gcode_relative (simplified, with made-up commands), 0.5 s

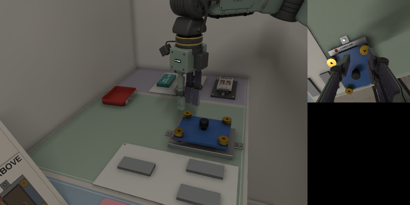R 729 -32 916, 0 0 -100, -54 -84 0, 35. Camera 709 532 1204, 17 -87 -46, -98 -18 -3

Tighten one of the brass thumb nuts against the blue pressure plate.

G91 G1 X-2.1 Y-14.4 Z-34.5 A0.1 B-0.1 C11.5 S32.2
